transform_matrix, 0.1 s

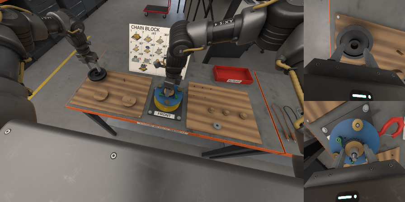R 484 -11 114, -1 -1 -100, 98 -20 0, 55. L 599 507 74, 0 0 -100, -3 -100 0, 58. Base. Camera 117 13 587, 51 10 -86, 19 -98 0
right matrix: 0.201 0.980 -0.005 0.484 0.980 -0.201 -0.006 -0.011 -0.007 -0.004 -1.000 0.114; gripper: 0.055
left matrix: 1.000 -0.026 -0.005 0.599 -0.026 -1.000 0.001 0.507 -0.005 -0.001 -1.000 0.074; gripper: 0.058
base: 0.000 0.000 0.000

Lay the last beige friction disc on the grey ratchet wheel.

right matrix: 0.202 0.979 -0.006 0.484 0.979 -0.202 -0.006 -0.011 -0.007 -0.005 -1.000 0.114; gripper: 0.043
left matrix: 1.000 -0.026 -0.005 0.599 -0.026 -1.000 0.001 0.507 -0.005 -0.001 -1.000 0.070
